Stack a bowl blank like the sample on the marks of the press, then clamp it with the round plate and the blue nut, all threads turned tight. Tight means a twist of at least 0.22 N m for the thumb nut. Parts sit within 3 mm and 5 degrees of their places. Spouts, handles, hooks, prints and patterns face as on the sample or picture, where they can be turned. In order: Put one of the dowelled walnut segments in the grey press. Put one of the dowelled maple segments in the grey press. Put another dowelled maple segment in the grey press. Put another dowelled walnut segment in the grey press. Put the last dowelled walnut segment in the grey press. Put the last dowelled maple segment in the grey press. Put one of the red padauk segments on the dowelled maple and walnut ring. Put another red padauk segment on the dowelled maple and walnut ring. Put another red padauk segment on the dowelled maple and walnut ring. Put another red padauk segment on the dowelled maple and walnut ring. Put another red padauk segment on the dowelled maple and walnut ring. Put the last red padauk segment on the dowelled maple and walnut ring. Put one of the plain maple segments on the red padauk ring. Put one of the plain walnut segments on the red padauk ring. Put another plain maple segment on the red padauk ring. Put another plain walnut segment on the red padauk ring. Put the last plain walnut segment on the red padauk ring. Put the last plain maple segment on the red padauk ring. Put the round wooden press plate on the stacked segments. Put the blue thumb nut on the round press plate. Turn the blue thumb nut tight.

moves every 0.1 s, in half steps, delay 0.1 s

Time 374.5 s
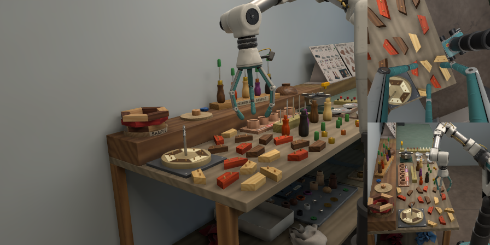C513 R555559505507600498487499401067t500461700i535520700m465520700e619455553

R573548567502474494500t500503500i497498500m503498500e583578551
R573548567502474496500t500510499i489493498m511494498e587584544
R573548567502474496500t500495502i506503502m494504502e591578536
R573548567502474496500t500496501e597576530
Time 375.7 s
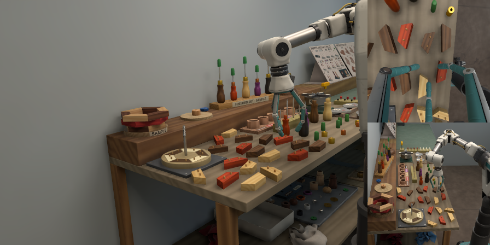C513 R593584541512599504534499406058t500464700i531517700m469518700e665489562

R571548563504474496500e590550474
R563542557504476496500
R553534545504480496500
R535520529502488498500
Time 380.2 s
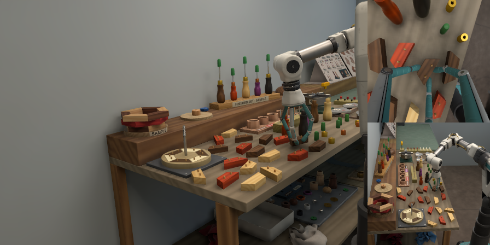C513 R603594553513599508551500414034t500468699i516510698m483510698e676496559

R389456532500410500500
R377470532502398500500
R372480528502394502500
R372490524502392500500i494496498m506496498
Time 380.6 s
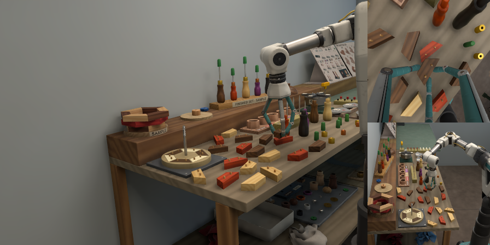C513 R585588558508599513586499449034t500468699i516510698m484510698e661491564

R370494520500390500500e410484514
R370494514500388500500e412484510
R370494508500388502500i497494499m503494499
R372494502500388502500
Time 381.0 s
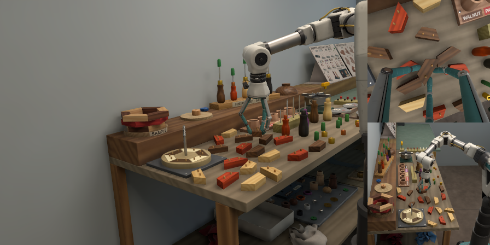C513 R563587562500599515600499508032t500469699i514511698m486511698e645488566

R372494498500388502500
R370494492500388502500t500509499i498493498m502494499
R370492486500388502500
R370494480500388502500e412514492
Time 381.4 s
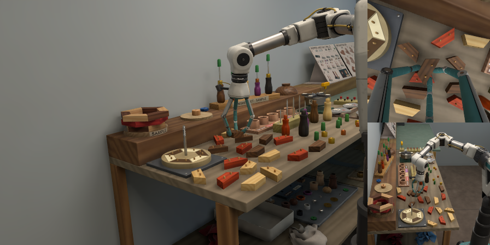C513 R541586562491599512576499565032t500468699i514511698m486511698e630490565

R372494476500388502500e406514488
R369494470500388502500i497495498m503495498
R371494464500388502500
R371492458500388502500
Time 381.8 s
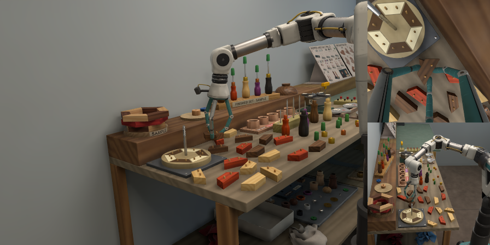C513 R517586557486599502516500599032t500468699i514511698m486511698e613492563

R373494452500390502500
R377496448500394502500
R383496446500400502500
R401500448500414502500
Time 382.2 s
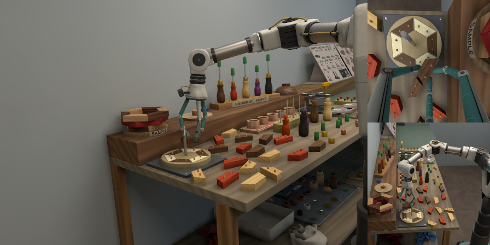C513 R499585550487599494464501593032t500468699i514511698m486511698e594498555

R423506455500432502500
R449508469500454502500
R474506482502474502500
hold
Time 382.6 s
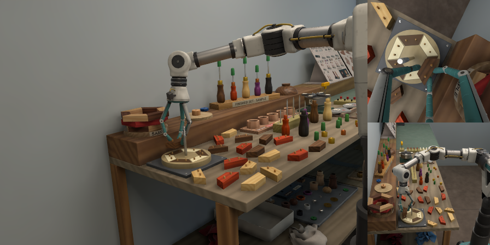C513 R486587543490599489431501573032t500468699i514511698m486511698e583502548

hold
hold
hold
hold
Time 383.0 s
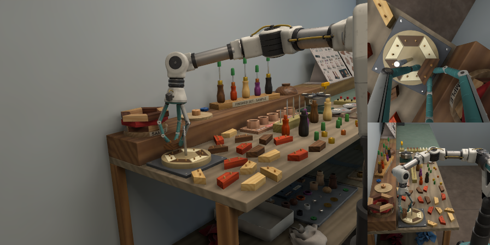C513 R486587543489599489430500571032t500468699i514511698m486511698e582502548

R498506500496500500500
R498514502494498498500
R498520502
R498520500
R500518496
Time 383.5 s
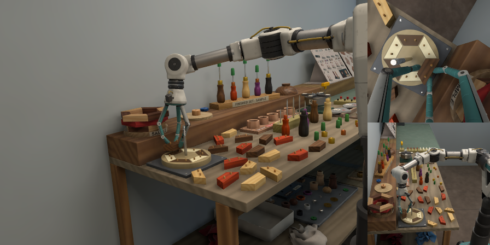C513 R485589544490599486430503571032t500468699i514511698m486511698e581505547

R500516496e496508492
R502514498
hold
hold
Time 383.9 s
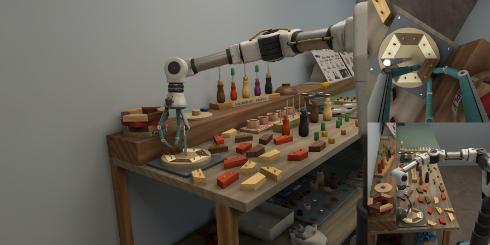C513 R485592544490599486429503571031t500469699i513511697m486511698e581505546

R500498496
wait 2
Rt500504499i499497499m501498499
R500496498t500499500i501500500m501500500
R500494498i501500500m499500500
R500490498t500499500i502501500m498500500
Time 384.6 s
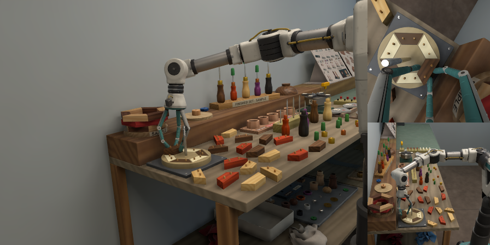C513 R485592544490599486429503571034t500467700i514512697m486512698e581505546

R502472496t500498500i502501500m497501500
R502450496t500497500i503501500m497501500
R504414496t500493500i512505501m488506501
R508388490500496500500t500496500i513505502m487505502
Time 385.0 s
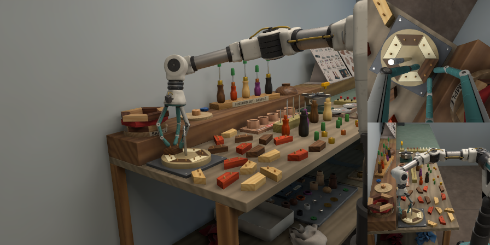C513 R485586544490599487429502571044t500463700i519514698m480514698e581502547

R526370476502488498500t500499500i511504501m489504501
R549370455506476496500t500503500i505501501
R579392433508464494500t500503500i503500500
R601422414512454492500e559440529
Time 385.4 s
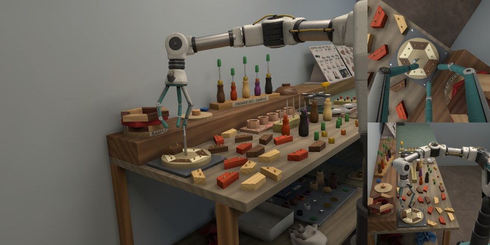C513 R494564537493599489421501561059t500463700i531518699m470518699e587490550

R614462404512448492500i501500500e561454529
R620494400514446492500
R620526400514446492500
R618548400514446494500
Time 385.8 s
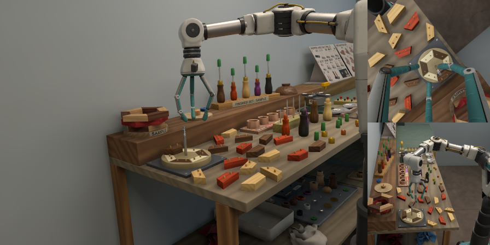C513 R511563524498600495407500538059t500464700i531518699m470518699e596484555

R616562402512446496500
R616566402512446496500e522510512
R616568402512448498500e512508506
R616566402514448498500
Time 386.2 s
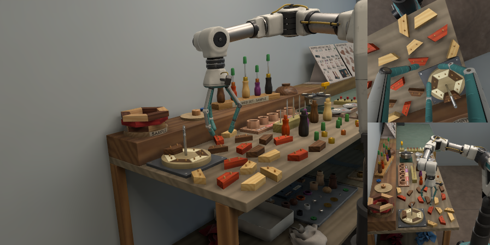C513 R532575507500600504400500505059t500464700i531518699m470518699e601485557

R618568402514448500500
R618568402514448500500
R612564408512450502500
R603558414510454502500e464520485
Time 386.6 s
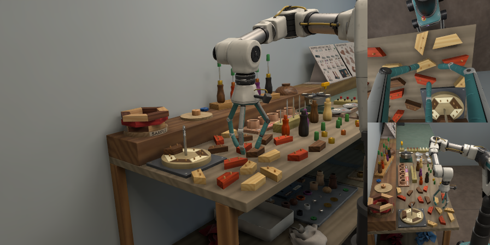C513 R551586492497599512403500476059t500464700i531518699m470518699e598487556

R585546429508462502500e464518485
R567536445506472502500e468512487
R541520467504484502500
R522510482502492500500
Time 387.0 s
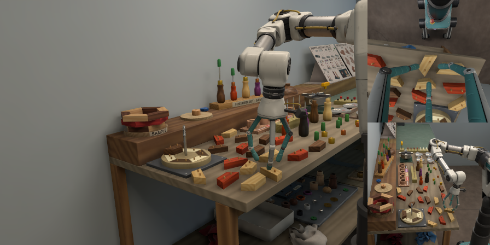C513 R561591484494599514408500462059t500464700i531518699m470518699e591489553

hold
hold
R500498498
hold
R500506498
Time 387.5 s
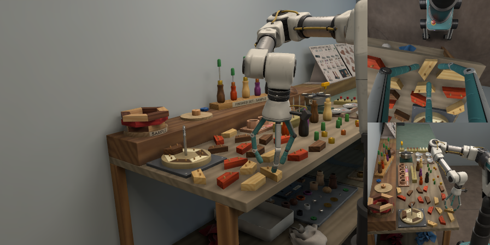C513 R561592484494599514408500461059t500464700i531518699m470518699e591490552

R500524496
R500538496
R500544496
R500534498
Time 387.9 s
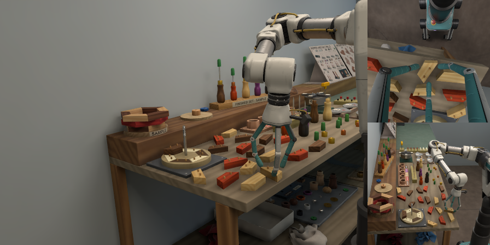C513 R561598484494599514408500461059t500464700i531518699m470518699e589493552

R500520498
hold
hold
hold
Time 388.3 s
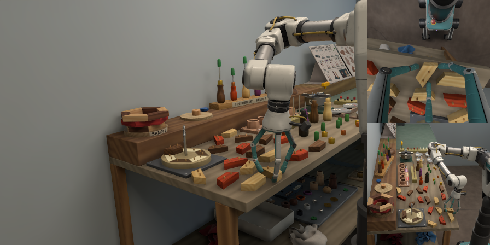C513 R561600484494599514408500461059t500464700i531518699m470518699e589495552

Rt500503500i498499500m501499500
Rt500505500i496498500m503498500
Rt500505500
Rt500505500i496498500m503498500
Rt500505500i496498500m503498500
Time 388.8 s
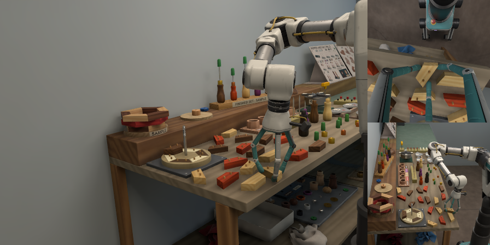C513 R561600484494599514408500461050t500470700i527516699m473516699e589495552

Rt500505500i496498500m503498500
Rt500500499i501500500m503498500
Rm503497500
Rm503497500
Rt500502500i498498500m501499500
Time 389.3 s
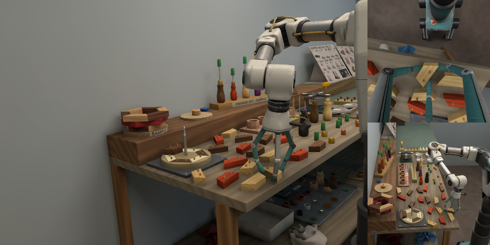C513 R561600484494599514408500461047t500470699i526516699m476515699e589495552

Rt500507499i492495498m505497498
Rt500509499i490494498m507495498
Rt500508498i493495498m507494498
Rt500509498i497494499m505493499
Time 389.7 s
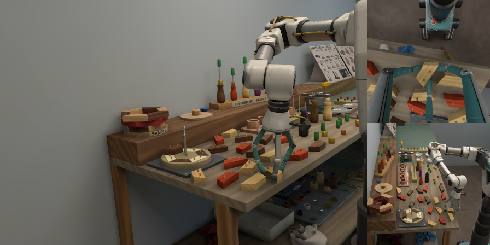C513 R561600484494599514408500461040t500471699i520514698m479514698e589495552

Rt500508498
R500494498m503493499
R500488498
R498470502500502500500i499493499m502492498
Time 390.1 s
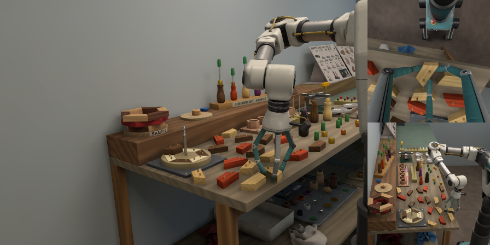C513 R561599484494599514408500461039t500471699i520514698m480514699e589494552

R496454510500510500500
R489442544500530500500
R477438580500556500500m500493499
R462442615500578500500
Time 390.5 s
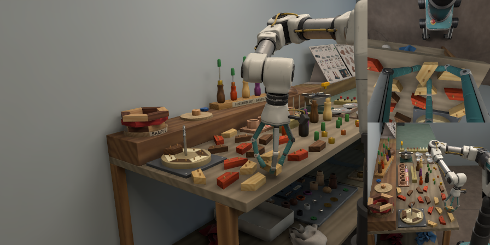C513 R560592488495599515405500469039t500470699i521513698m480513698e596490555

R450446631500592500500
R438456635500600500500i500494499e574484527
R428464633502606500500e548490517
R416468627502608500500e518496506
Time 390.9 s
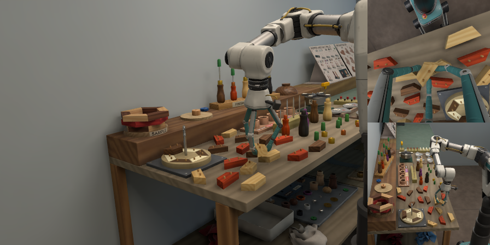C513 R553584509503599515402500520039t500470699i521512698m480513698e608487560

R404470620502608500500e494500498
R396472610502608500500e472502490
R386474602502608502500
R378472590502608502500
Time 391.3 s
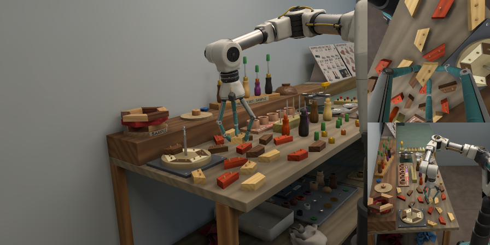C513 R535579530513599509437501578039t500470699i521512698m480513698e605487559

R369472582502608502500
R363472572502606502500
R359478562502602502500
R371494546502590502500
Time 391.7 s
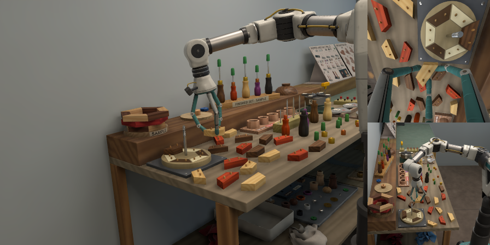C513 R517576542516599501485501599039t500470699i521512698m480513698e590490552

R389514534502574502500
R428540519502548502500
R462554509
R490544502
